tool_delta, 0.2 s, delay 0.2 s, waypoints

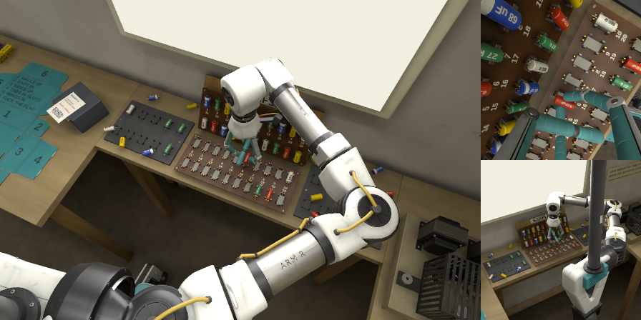R 3 833 452, 4 100 -3, -45 0 -89, 38, tips 0 53 154, 11 4 199, -11 6 200. Base. Camera 873, -2 88 47, 100 2 0

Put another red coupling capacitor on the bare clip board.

R499500514500500502486t500500500i489498497m512498496 B500500500
